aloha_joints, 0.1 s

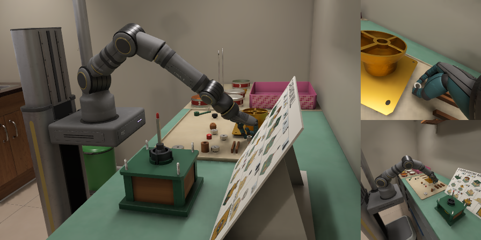R joints 28 52 27 85 16 11 -18, 637 -2 822, 5 37 -93, 99 -12 0, 4, tips 12 27 104, 13 51 105, 5 36 60. Torso joints 509. Base. Camera 707 -1046 1203, -28 92 -29, 96 27 -6
[0.483, 0.901, 0.463, 1.481, 0.285, 0.199, -0.306, 0.05, 0.012, 0.027, 0.104, 0.013, 0.051, 0.105, 0.005, 0.036, 0.060, 0.509, 0.000, 0.000, 0.000]

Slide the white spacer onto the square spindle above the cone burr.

[0.483, 0.901, 0.463, 1.481, 0.285, 0.199, -0.305, 0.00, 0.014, 0.037, 0.101, 0.015, 0.041, 0.102, 0.005, 0.036, 0.057, 0.509, 0.000, 0.000, 0.000]
